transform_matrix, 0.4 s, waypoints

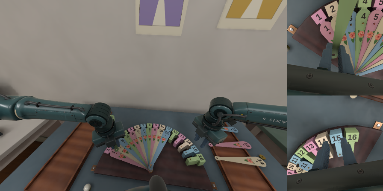R 394 -221 107, 0 1 -100, -89 -45 0, 25. L 335 164 107, 8 -5 -100, 49 -87 8, 14. Base. Camera 117 10 535, 82 10 -56, 11 -99 0
right matrix: 0.448 -0.894 0.000 0.394 -0.894 -0.448 0.006 -0.221 -0.005 -0.002 -1.000 0.107; gripper: 0.025
left matrix: 0.869 0.487 0.081 0.335 0.492 -0.869 -0.050 0.164 0.046 0.084 -0.995 0.107; gripper: 0.014
base: 0.000 0.000 0.000

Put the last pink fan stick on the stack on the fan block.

right matrix: 0.223 -0.975 0.001 0.427 -0.975 -0.223 0.003 -0.300 -0.003 -0.001 -1.000 0.101
left matrix: 0.992 0.058 0.110 0.320 0.066 -0.995 -0.074 0.095 0.105 0.081 -0.991 0.107; gripper: 0.000
